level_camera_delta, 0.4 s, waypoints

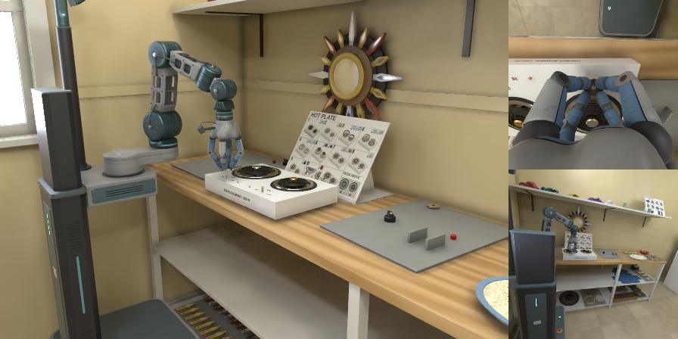R -107 386 1582, 0 100 1, 15 -1 99, 20, tips 0 -18 156, 19 0 157, 0 21 157, -20 0 157. Base. Camera 505, 0 25 97, 100 2 0

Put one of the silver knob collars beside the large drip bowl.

R501502497499499500485t500517491i473500484m500474484r527500484 B500500500
